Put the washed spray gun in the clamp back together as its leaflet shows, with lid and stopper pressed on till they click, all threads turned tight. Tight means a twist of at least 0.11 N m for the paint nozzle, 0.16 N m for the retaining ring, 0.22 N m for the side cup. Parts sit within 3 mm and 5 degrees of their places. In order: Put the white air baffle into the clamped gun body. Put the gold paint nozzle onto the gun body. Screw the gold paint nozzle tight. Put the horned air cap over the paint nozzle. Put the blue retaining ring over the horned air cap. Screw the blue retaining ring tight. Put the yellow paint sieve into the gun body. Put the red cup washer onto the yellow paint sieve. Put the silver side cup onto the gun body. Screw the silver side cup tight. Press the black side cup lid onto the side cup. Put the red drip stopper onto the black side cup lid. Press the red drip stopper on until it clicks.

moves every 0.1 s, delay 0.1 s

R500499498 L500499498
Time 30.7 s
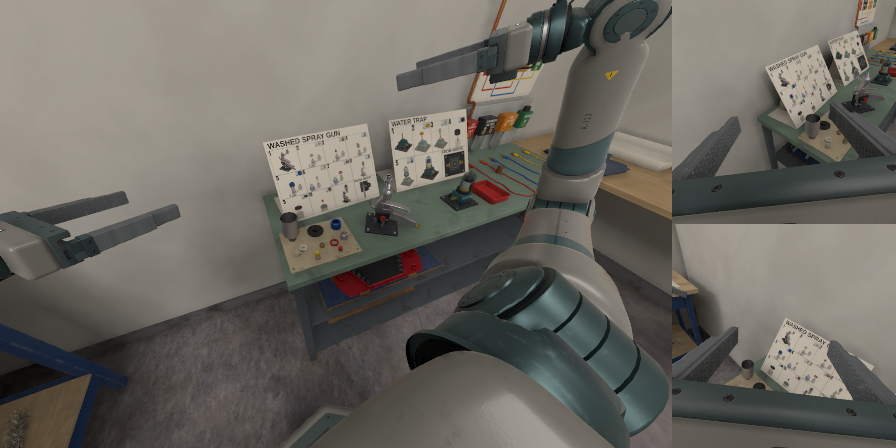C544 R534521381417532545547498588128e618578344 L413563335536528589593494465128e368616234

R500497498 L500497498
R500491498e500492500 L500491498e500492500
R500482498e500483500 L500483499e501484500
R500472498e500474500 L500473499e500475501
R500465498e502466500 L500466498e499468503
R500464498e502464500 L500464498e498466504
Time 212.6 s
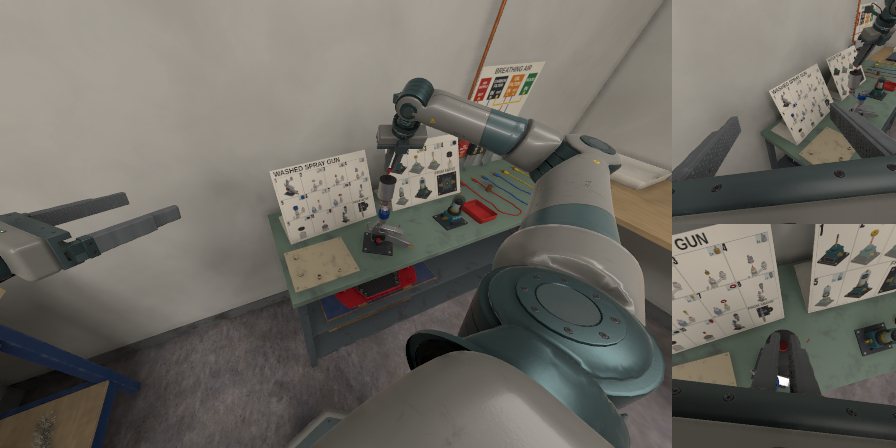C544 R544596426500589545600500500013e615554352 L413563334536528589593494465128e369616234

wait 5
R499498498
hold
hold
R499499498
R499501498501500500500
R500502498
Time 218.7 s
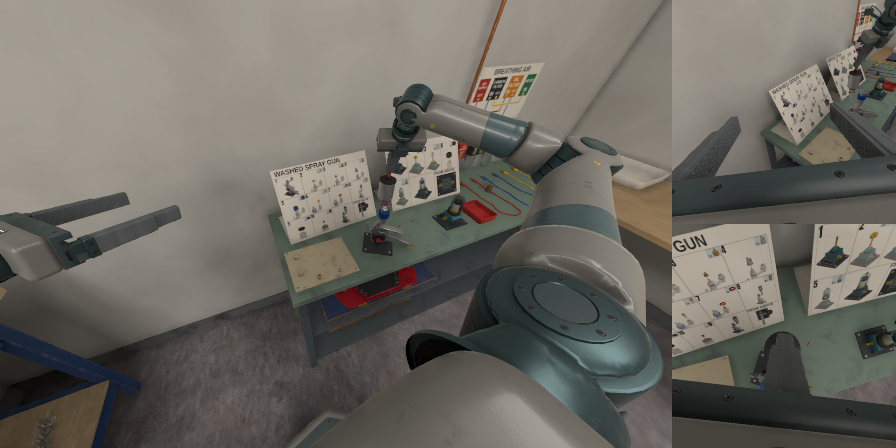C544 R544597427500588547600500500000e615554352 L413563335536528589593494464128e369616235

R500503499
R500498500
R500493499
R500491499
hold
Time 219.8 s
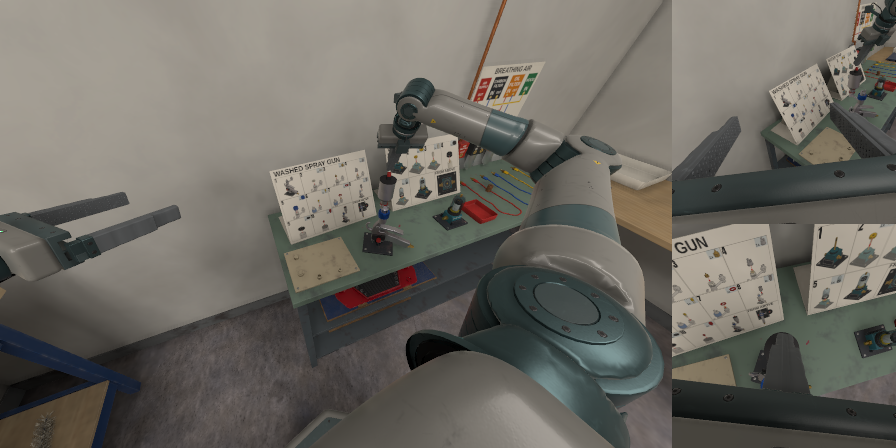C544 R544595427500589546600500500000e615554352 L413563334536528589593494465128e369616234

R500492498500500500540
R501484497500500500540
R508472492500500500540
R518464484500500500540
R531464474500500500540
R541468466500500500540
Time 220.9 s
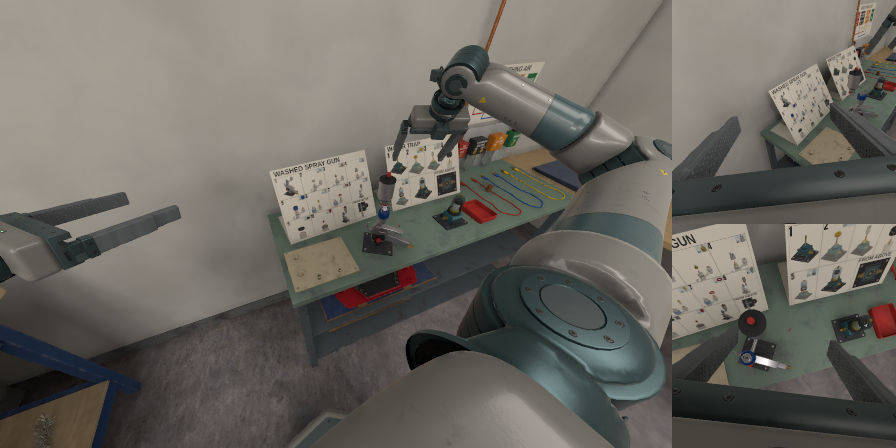C544 R562579413500589546600500500128e628550337 L413563334536528589593494464128e368616234

R508496492
hold
hold
hold
R500498498
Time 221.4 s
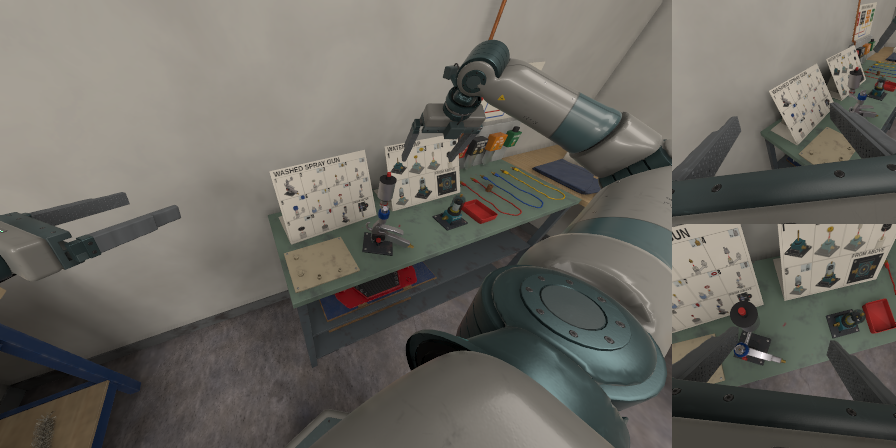C544 R566578409500589546600500500128e632549333 L413563334536528589593494464128e369616234

hold
hold
hold
hold
hold
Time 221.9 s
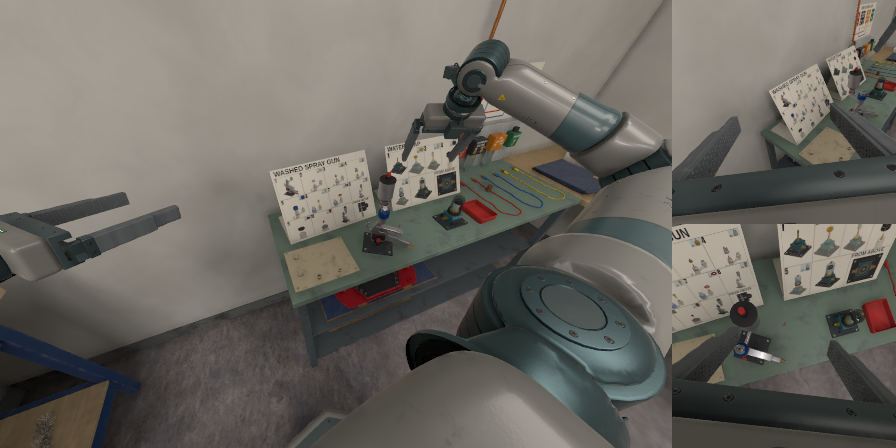C544 R566578409500589546600500500128e631549333 L413563334536528589593494464128e369616234

hold
hold
hold
hold
hold
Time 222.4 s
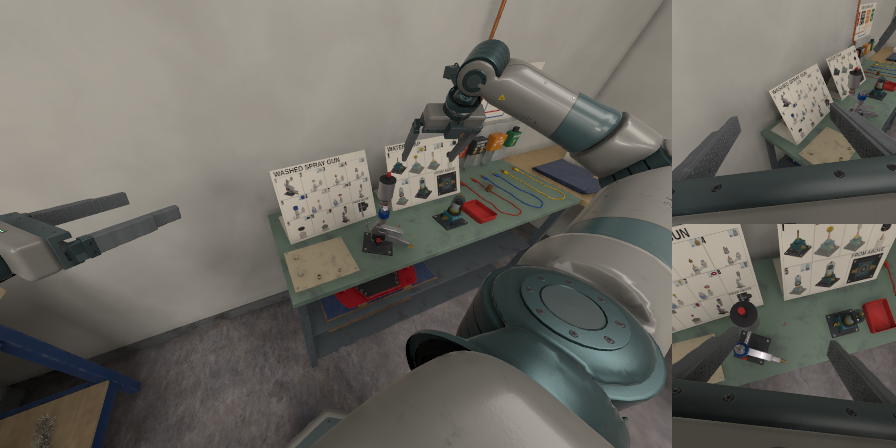C544 R566578409500589546600500500128e631549333 L413563334536528589593494464128e369616234

done
